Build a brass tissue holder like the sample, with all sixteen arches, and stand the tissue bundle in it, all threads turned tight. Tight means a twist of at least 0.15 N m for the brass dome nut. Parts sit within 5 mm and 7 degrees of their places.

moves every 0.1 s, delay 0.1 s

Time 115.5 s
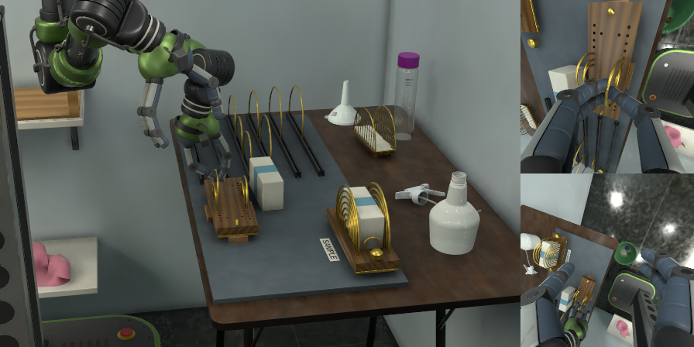C525 R470630576532594486419519444095t500443645i512555646m488555647e407626640 L476693663533594506407534484000t500505645i512496647m488495646e414618723

hold
L499500501
hold
hold
Lt500499499i500501499m500500499
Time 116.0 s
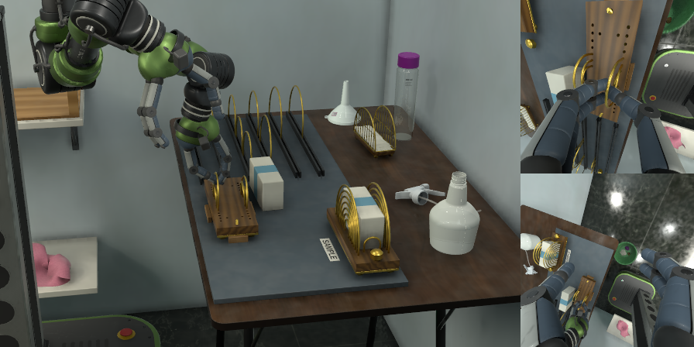C525 R470630576532594486419519444095t500443645i512555646m488555647e407626640 L476694663533594506407534484000t500505645i512496647m488495646e415618723

Lt500506500i500494500m500494500
Lt500512500i500487500m500488500
Lt500514501i500486500m500487501
hold
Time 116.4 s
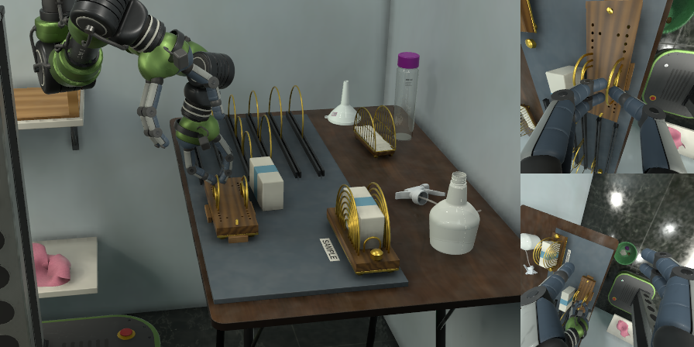C525 R470630576532594486419519444095t500443645i512555646m488555647e407626640 L476694663534594506407534484006t500512644i512489646m488488646e415618723

Lt500507501
Lt500502500
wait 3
L496490500t500498500i500501500m500502500
L493479501t500495498i500503499m500505498
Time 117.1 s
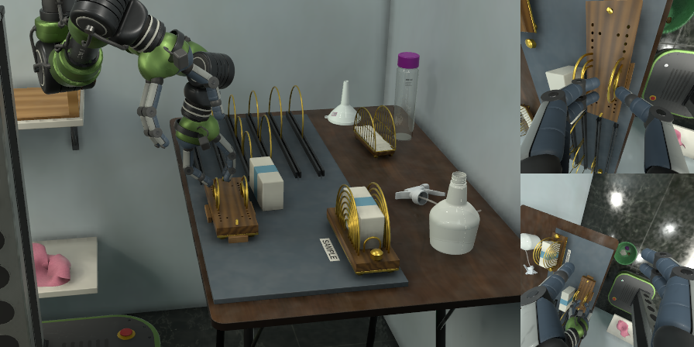C525 R470630576532594486419519444095t500443645i512555646m488555647e407626640 L476694663533594506407534484022t500520645i512481646m488481647e415618723

L494467508t500499500i500501500m500502500
L498461519m500499500
L503466538t500502501
L507478556
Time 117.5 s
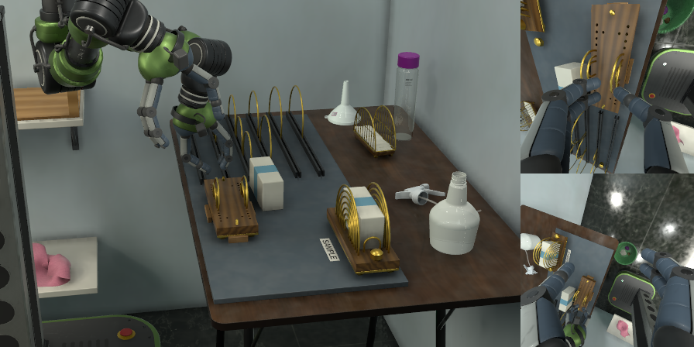C525 R470630576532594486419519444095t500443645i512555646m488555647e407626640 L475686664534594506407534484018t500518645i512483646m488484646e412620725

L510490569
L510497574
L510500575500499498500
L509502575499499496500
